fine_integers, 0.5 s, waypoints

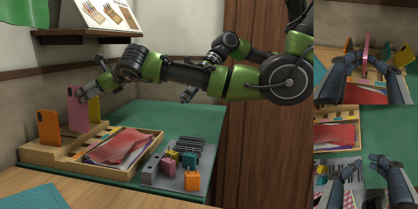R 416 -138 157, 53 -14 -84, -26 -97 0, 14, tips 0 -16 145, 12 15 146, -12 15 147. L 739 -6 190, 86 -15 -48, -19 -98 -4, 2, tips 0 10 144, 12 -9 146, -12 -9 146. Base. Camera 467 710 350, 6 -97 -25, -100 -6 -1
41569,-13834,15677,29199,-3822,8666,1438,0,-1643,14550,1152,1479,14649,-1152,1531,14676,73932,-573,18990,26389,-2860,15628,183,0,980,14435,1152,-916,14641,-1152,-912,14604,0,0,0

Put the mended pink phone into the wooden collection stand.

41565,-13819,15678,29201,-3822,8675,1525,0,-1664,14555,1152,1514,14661,-1151,1539,14638,78966,-1848,17812,26539,-2778,15344,0,0,-1128,13331,1152,1155,13566,-1151,1067,13618,-10,9,1
